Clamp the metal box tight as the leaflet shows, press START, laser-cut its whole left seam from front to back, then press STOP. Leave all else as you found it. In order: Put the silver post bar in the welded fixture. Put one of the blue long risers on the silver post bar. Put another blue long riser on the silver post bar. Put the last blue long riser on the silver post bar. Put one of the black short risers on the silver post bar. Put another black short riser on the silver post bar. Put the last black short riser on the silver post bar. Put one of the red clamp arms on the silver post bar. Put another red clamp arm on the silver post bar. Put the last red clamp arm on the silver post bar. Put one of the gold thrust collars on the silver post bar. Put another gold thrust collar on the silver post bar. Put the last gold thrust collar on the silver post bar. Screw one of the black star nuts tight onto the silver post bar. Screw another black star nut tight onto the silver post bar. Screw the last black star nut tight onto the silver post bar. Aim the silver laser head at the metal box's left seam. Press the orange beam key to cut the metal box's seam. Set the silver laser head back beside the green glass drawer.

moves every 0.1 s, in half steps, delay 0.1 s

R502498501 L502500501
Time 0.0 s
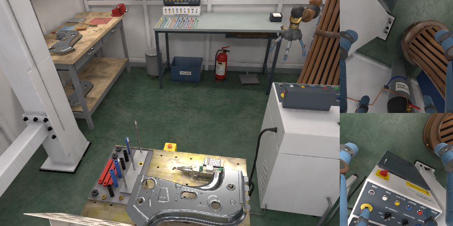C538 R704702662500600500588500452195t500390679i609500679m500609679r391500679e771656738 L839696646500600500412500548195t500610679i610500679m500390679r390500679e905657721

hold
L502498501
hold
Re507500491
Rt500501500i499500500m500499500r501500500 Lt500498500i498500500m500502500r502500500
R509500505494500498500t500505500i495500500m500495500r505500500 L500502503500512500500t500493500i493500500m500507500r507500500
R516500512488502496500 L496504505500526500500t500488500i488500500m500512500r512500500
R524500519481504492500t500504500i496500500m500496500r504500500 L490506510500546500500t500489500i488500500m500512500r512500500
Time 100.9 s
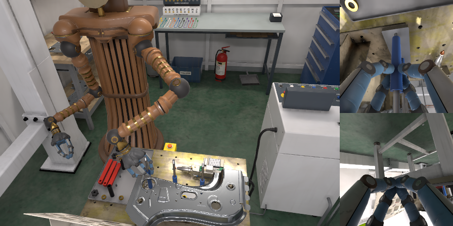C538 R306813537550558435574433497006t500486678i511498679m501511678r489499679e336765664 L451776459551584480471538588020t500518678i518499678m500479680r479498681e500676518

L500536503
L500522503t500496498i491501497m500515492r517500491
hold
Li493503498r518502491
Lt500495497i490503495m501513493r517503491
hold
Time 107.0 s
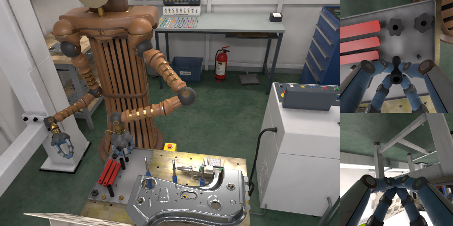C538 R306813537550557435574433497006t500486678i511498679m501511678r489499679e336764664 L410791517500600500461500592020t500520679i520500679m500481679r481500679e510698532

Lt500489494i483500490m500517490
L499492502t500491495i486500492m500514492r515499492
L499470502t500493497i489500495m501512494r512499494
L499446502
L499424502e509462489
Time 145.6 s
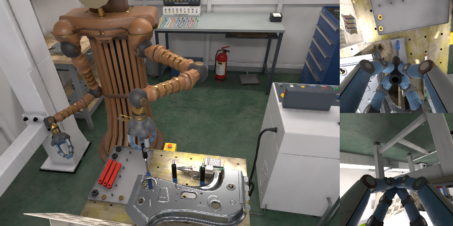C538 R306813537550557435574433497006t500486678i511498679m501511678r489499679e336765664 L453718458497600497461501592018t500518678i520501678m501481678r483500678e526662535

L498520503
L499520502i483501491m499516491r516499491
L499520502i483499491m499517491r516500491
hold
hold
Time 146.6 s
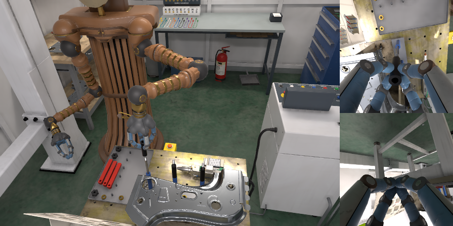C538 R306813537550558435574433497006t500486678i511498679m501511678r489499679e336764664 L453711458497600498461501592018t500518678i520500678m500481678r483500678e526657535

Re498500499 L498458503e495476496
L499480502
hold
L499496502
Li484501491m501517491r517499490
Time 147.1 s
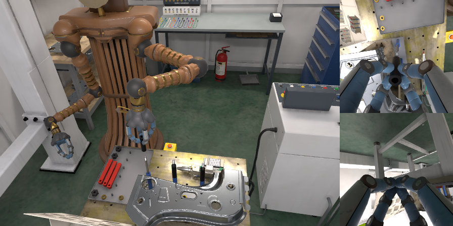C538 R306813537550558435574433497006t500486678i511498679m501511678r489499679e336764664 L453706458497600498461501592018t500518678i520500678m500481678r483500678e525654534

hold
hold
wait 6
L498500503
L498520503
L498542503
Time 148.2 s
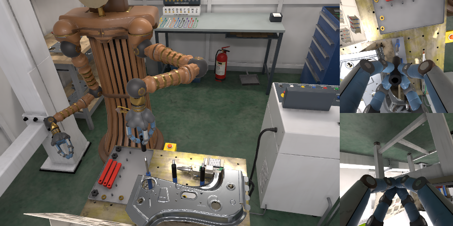C538 R306813537550558435574433497006t500486678i511498679m501511678r489499679e336764664 L453707458497600498461501592018t500518678i521501678m501481678r483500678e525655535

L500546503
L500536503
L498526503
L498516503e498506499
L498510503e500500500
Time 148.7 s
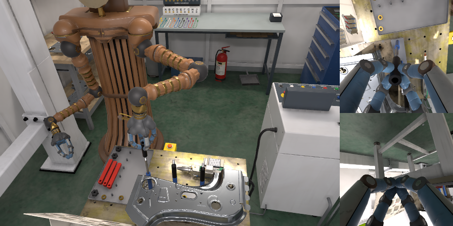C538 R306813537550558435574433497006t500486678i511498679m501511678r489499679e336764664 L453717459497600498461501592018t500518678i521501678m501481678r483500678e526661535

L498510503
L499514502
L499516502
hold
hold
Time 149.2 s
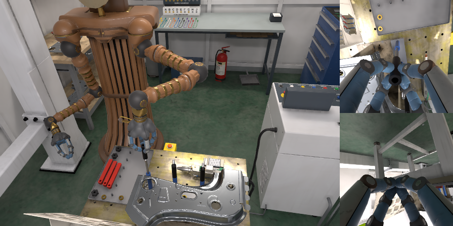C538 R306813537550558435574433497006t500486678i511498679m501511678r489499679e336764664 L453722459497600498461501592018t500518678i521501678m501481678r483500678e526663535

hold
L498520503
L498546503t500490495i486500493m500515492r515498492
L499564502t500491496i487500494m501513493r514498493e496532499
L497574500t500492496i488500495m500512494r513498494e498538503
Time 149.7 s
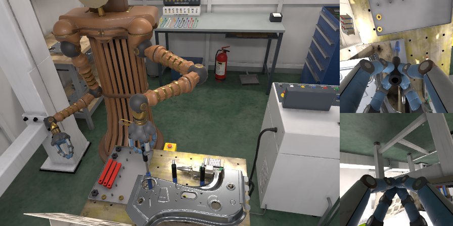C538 R306813537550558435574433497006t500486678i511498679m501511678r489499679e336764664 L453728459497600498461501592018t500518678i521501678m501481678r483500678e526668536

L496574502i489500495r512499494e494540501
L496570502t500493496m500511494e495542503
L496558502e495536503
L496544502i490500494r511499493e494524501
L497534500i490501495m500511495r511499494
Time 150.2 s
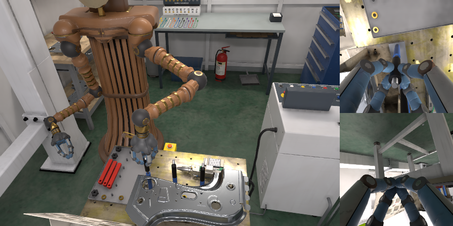C538 R306813537550558435574433497006t500486678i511498679m501511678r489499679e336764664 L453748459497600498461501592018t500518678i521501679m501480678r483500678e525677537

L496526502
L498512503t500494497
Li491500496
hold
hold
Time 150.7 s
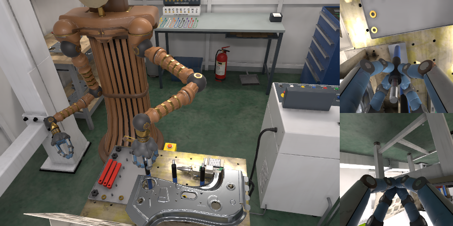C538 R306813537550557435574433497006t500486678i511498679m501511678r489499679e336764664 L453752459497600498461501592018t500518678i521501678m501480679r483499678e525679537

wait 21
L497504500500502500500t500497498i495500498m500506497r506500497
Lt500499500i499500500m500501500r501500500
Lt500501500i501500500m500499500r499500500
L498498503t500502500i502500500m500498500r499500500
L498474503t500502499i503500499m500498499r498500499
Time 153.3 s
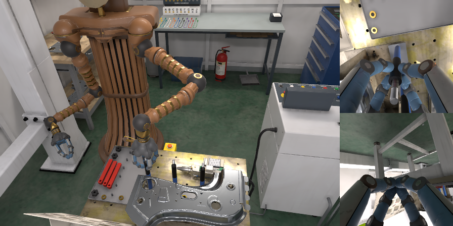C538 R306813537550558435574433497006t500486678i511498679m501511678r489499679e336764664 L452752459497600498462501592022t500520679i522501679m501478679r481499679e525679537

L499442502t500503500i503500500m500497500
L498410503500498500500t500508500i508500500m500492500r491500499e503454492
L492396507500504500500t500510500i509500500m500491500r487500500e500438487
L478414511500528500500i507499500m499493500r489500501
L468446515501552498500t500505500
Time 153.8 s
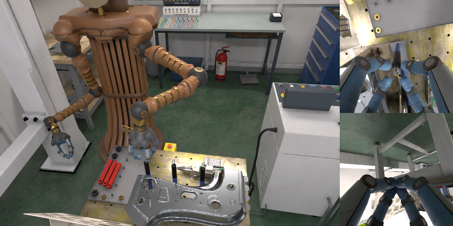C538 R306813537550557435574433497006t500486678i511498679m501511678r489499679e336764664 L450731460497600497470502595040t500530678i531500678m501470678r470499678e526668535

L462472516501568498500t500502501
L458486518501578498500e482490484
L455494521500582497500e481492482
L453498521498580499500e479494481
L453500521500580500500e478496480
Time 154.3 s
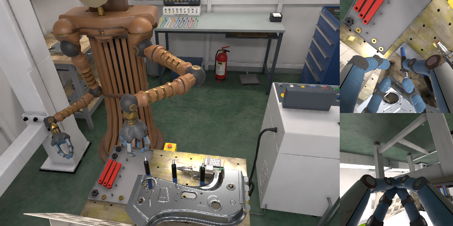C538 R306813537550557435574433497006t500486678i511498679m501511678r489499679e336764664 L439728464497600499541502591043t500532679i532500678m500469679r468499679e521665531

L453496521500580497500e478492480
L453498521500580497500e473498479
Re500498497 L453498521500580500500e473498479
L453500521500580500500e475496480
L451500523498580499500e475494480
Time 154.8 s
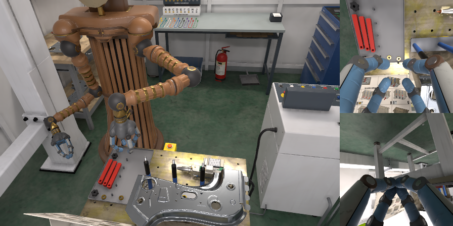C538 R306813537550558435574433497006t500486678i511498679m501511678r489499679e336764664 L426728470499600500593501537043t500532679i532500678m500469679r468499679e515663526

L453496521498580499500
L454496522498582499500
L454498522498580499500
L453498521500580500500e466492478
L454498520500580500500
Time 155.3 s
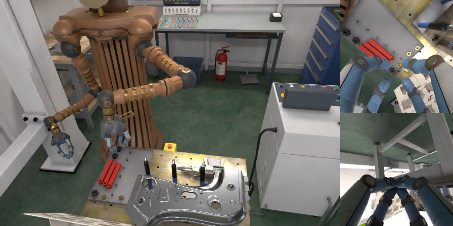C538 R306813537550558435574433497006t500486678i511498679m501511678r489499679e336765664 L414728475500600500592500460043t500532679i532500678m500469679r468499679e507662520

L453498521500580500500
L454500522500580500500e466502481
L454498522500580500500e468496482
L454498522500580500500e470498484
L454498522500580500500e465500483
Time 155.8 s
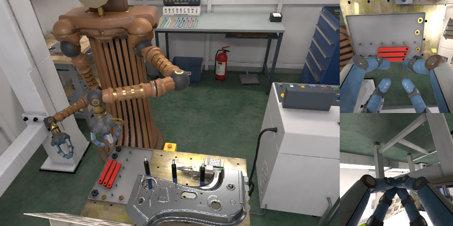C538 R306813537550557435574433497006t500486678i511498679m501511678r489499679e336764664 L401728480500600500538500407043t500532679i532500678m500469679r468499679e498661515

L455500521500580500500e465496483
L457500519499580502500e468496485
L459504519499580502500e472506488
L462506519500580500500e467506487
L466512517500580500500e469506488
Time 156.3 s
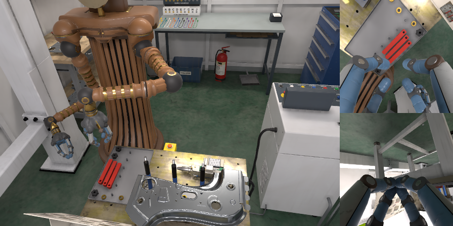C538 R306813537550557435574433497006t500486678i511498679m501511678r489499679e336764664 L389729485501600500462500408043t500532679i532500678m500469679r468499679e489661511

L468516515500580500500e475506490
L466524517500574503500e472512490
L466538517500562503500
L470576515500536500500
L476610511
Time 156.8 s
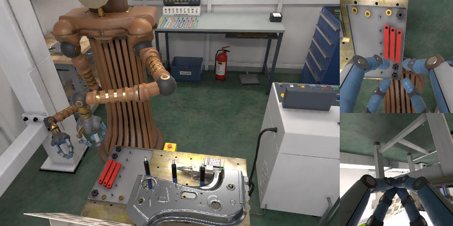C538 R306813537550557435574433497006t500486678i511498679m501511678r489499679e336765664 L380740489500600501416501446043t500532679i532500678m500469679r468499679e482667509

L485628509e482568504
L496630505e493566509
L500630503e493570512
L502626501e493572515
L502610501e493562515
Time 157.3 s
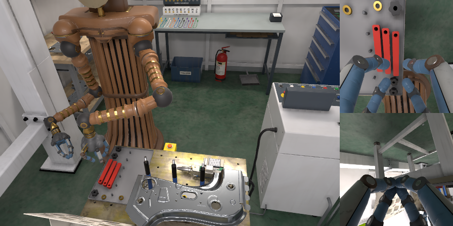C538 R306813537550557435574433497006t500486678i511498679m501511678r489499679e336764664 L378775490501600501416501446043t500532679i532500678m500469679r468499679e477685511

L502590501e493548512
L502562501
L502538501
L502516501
hold
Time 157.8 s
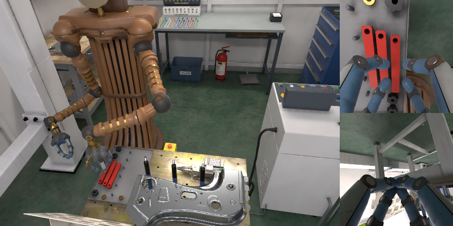C538 R306813537550557435574433497006t500486678i511498679m501511678r489499679e336764664 L378791490500600501416501446043t500532679i532500678m500469679r468499679e476694513

hold
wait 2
L503498500
hold
L503500500
L502500501
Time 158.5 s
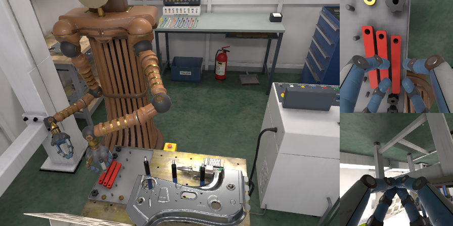C538 R306813537550557435574433497006t500486678i511498679m501511678r489499679e336764664 L378791490500600500416500446043t500532679i532500678m500469679r468499679e476694513

hold
hold
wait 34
L498520512
L497540520499500502500
L497542520
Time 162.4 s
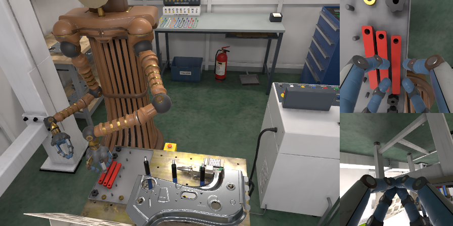C538 R306813537550557435574433497006t500486678i511498679m501511678r489499679e336764664 L378795491500600500416500446043t500532679i532500678m500469679r468499679e476697514

L498530512
L499524507
L500518503
Li500500501
L500508503m501498501
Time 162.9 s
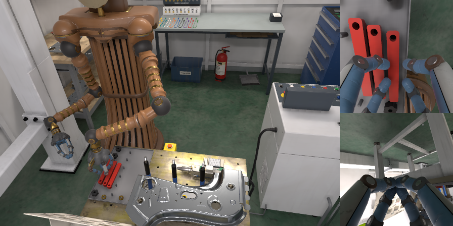C538 R306813537550557435574433497006t500486678i511498679m501511678r489499679e336764664 L378801493500600500416500445043t500532679i531500678m499470678r468499679e475700515

L498508503
L496510502i501500502m501498502
L492510504m501498502
L488510506m501498502
L485510506i501502501
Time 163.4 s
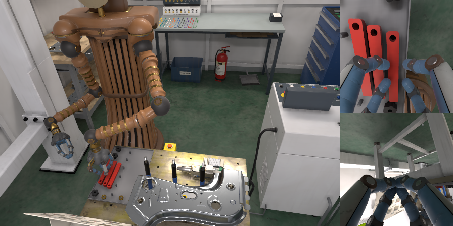C538 R306813537550557435574433497006t500486678i511498679m501511678r489499679e336764664 L377801493501600499416500445044t500532679i532498679m501468679r468499679e473700515

L485510506
L488510506
L491510505i502503501
L495506503m497499501
L498500499m496499502
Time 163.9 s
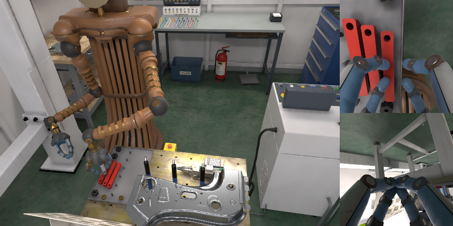C538 R306813537550557435574433497006t500486678i511498679m501511678r489499679e336765664 L374801494501600500416501445044t500532679i531499679m503468679r468499679e471700514

L502490494m495499502
L506480489i502502501
L505482494i500499500m499501500
Lm501501498
Li499498499m502501498
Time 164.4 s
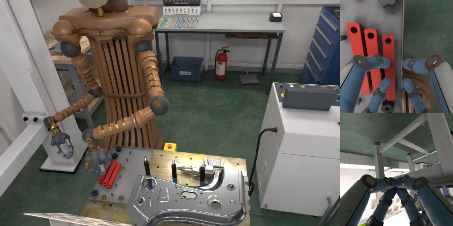C538 R306813537550557435574433497006t500486678i511498679m501511678r489499679e336764664 L375798492500600500416500446045t500532679i533501680m498467680r468499679e473699514

hold
Lm501500500
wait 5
L509504505e503496500
L519508508
L518510506
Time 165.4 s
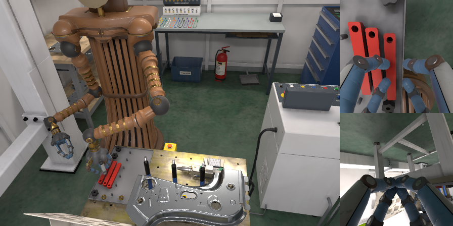C538 R306813537550557435574433497006t500486678i511498679m501511678r489499679e336764664 L377799493500600500416500445044t500532679i532500679m500468679r468499679e474698514

L508512506
L503512502
L500512500
L500510500498500499500
Li501500501
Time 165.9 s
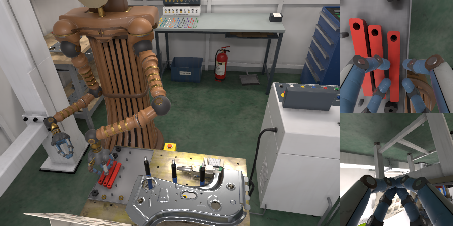C538 R306813537550557435574433497006t500486678i511498679m501511678r489499679e336764664 L378801493500600500416500446044t500532679i531500678m499469678r468499679e474699515

hold
hold
Lm502499502
Li502500502
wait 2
Li503499502m503499502
Lm503498502
hold
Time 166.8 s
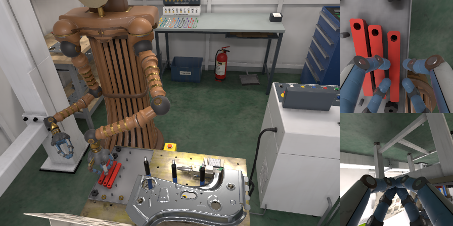C538 R306813537550557435574433497006t500486678i511498679m501511678r489499679e336764664 L378801493501600500416501446043t500532679i531500679m499469679r468499679e474699515

hold
Li503499501
hold
Li504499501m503498501
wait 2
Lm503498502
hold
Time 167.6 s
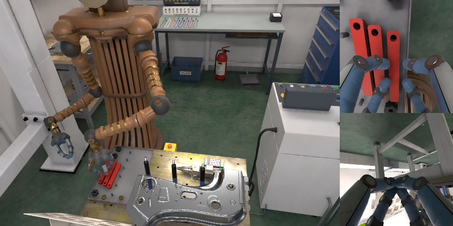C538 R306813537550557435574433497006t500486678i511498679m501511678r489499679e336764664 L378801493501600500416501446044t500532679i532500678m500468679r468499679e474699515

Li503500502m503498502
hold
hold
Li503500502
hold
hold
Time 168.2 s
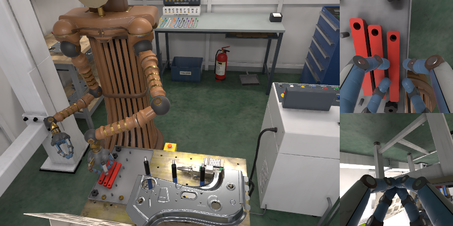C538 R306813537550557435574433497006t500486678i511498679m501511678r489499679e336764664 L378801493501600500416501445044t500532679i532500679m500468679r468499679e474699515

L499510502
L496510502m503498501
L493508502
L493508502
Lm501498501
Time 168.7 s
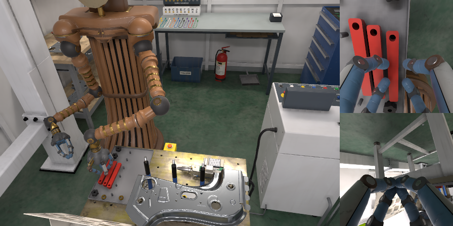C538 R306813537550557435574433497006t500486678i511498679m501511678r489499679e336764664 L377801493501600499416501445046t500532679i533498679m502467679r468499679e473699514

Li502502501m501499501
Li501503501m500500501
hold
Li501504501m499500501
Li500504500m499501500
hold
Lm498501500
L496508502500500503500
Lm498501501
hold
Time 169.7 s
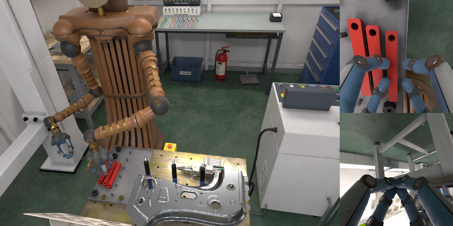C538 R306813537550557435574433497006t500486678i511498679m501511678r489499679e336764664 L377801493501600500416501445044t500532679i532501679m501468679r468499679e473699514

hold
Lm498500501
Li501501501m498499501
hold
Lm498498501
Li501500501
hold
Lm498497501
hold
hold
hold
Li502500501m498497502
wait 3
L500504503
L499500504m498496502
L498500503
L496500502
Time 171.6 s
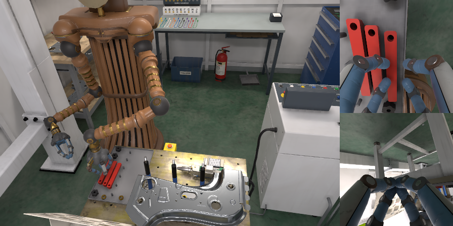C538 R306813537550557435574433497006t500486678i511498679m501511678r489499679e336764664 L376801494501600500416500445044t500532679i533500679m499468679r468499679e473699514

L495502503
L493502505i499500500
L492502504
L493504502
L493504502m499499500
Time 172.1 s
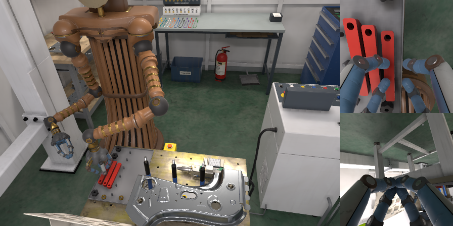C538 R306813537550557435574433497006t500486678i511498679m501511678r489499679e336764664 L375800494501600500416501445046t500532679i532500679m500466680r468499679e471699514

L495504503m499500500
hold
L498504503m499501500
Li500500499
Lm499502500
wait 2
Lm499501500
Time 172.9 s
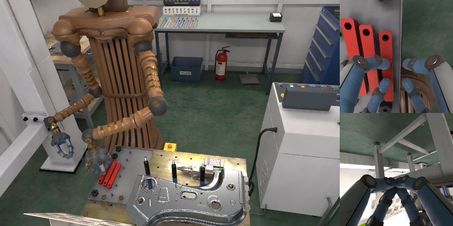C538 R306813537550557435574433497006t500486678i511498679m501511678r489499679e336764664 L374801494501600500416501445044t500532679i532500678m500468679r468499679e471699514

hold
L500498500
L500486500
L503476492501500498500
L513478477505500491500m501500500
L517484462510500485500
L519490454514500483500
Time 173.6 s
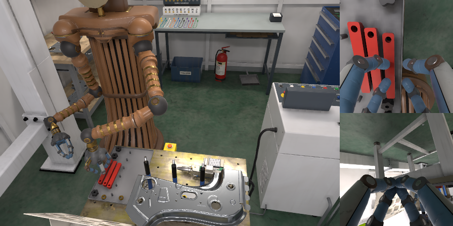C538 R306813537550557435574433497006t500486678i511498679m501511678r489499679e336764664 L376797491505600502416506446044t500532679i532500678m499468679r468499679e468696512

L524492450513500480500
L522494456512500482500
L515498468508500486500
L507510485
L504520495e483504499
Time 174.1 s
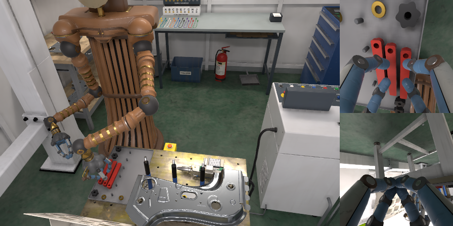C538 R306813537550557435574433497006t500486678i511498679m501511678r489499679e336764664 L381796480520597514419524447044t500532679i532500678m500468679r468499679e457694510

L502522501
L502514501
L502508501500500500500
L499504502
L493502505t500502501
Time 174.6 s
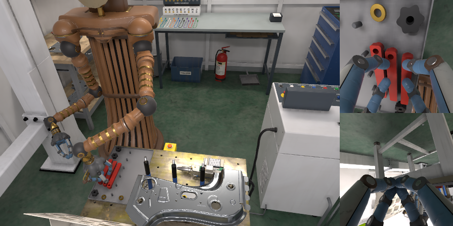C538 R306813537550557435574433497006t500486678i511498679m501511678r489499679e336764664 L381800479520597513419524447042t500530678i532500678m500468679r468499679e456695510

L489502507t500503501
L487502507t500504501
L487502507t500505502
L487502507t500506502
L489502507t500507503
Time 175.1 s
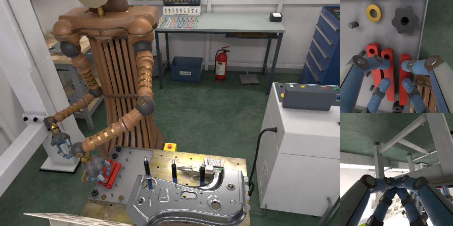C538 R306813537550557435574433497006t500486678i511498679m501511678r489499679e336764664 L378800480520597513419524447040t500528677i532500678m500468679r468499679e453695510

L493500505t500508503
L499494504
L502482507t500508503
L508474512t500506503
L517478524t500499500
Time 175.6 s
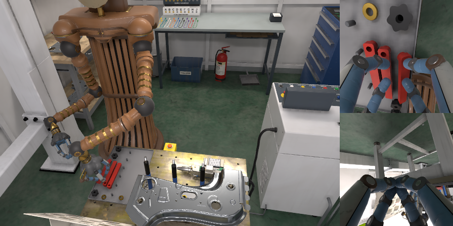C538 R306813537550557435574433497006t500486678i511498679m501511678r489499679e336764664 L377797481520597513419524447048t500536680i532500678m500468679r468499679e455694510

L524488537t500496499
L529494544t500495498e534496502
L526496544
L525496540
L519496531
